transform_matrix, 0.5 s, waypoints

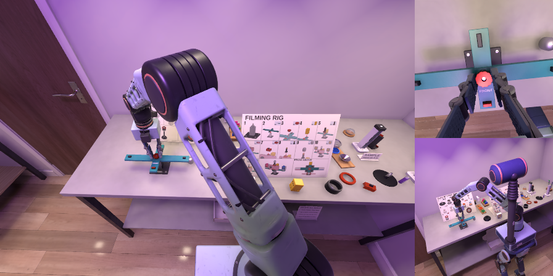R 471 372 109, 0 0 -100, 12 -99 0, 27. Base. Head 0 46. Camera 1 136 695, 70 0 -72, 0 -100 0
matrix: 0.992 0.124 -0.004 0.471 0.124 -0.992 0.000 0.372 -0.004 0.000 -1.000 0.109; gripper: 0.027
base: 0.000 0.000 0.000
head: 0.000 0.799

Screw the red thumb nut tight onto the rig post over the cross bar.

matrix: 0.587 -0.810 -0.004 0.470 -0.810 -0.587 -0.005 0.370 0.001 0.006 -1.000 0.108; gripper: 0.000
